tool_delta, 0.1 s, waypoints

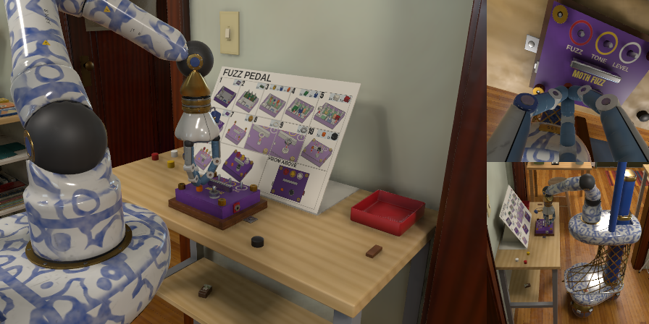R -96 359 899, 0 100 0, 62 0 -78, 1, tips 0 -8 147, 7 4 148, -9 5 147. Base. Camera 432, 0 34 94, 100 0 0

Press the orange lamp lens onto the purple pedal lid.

R500500501500500500499t500504500i497497499m505498500 B500500500
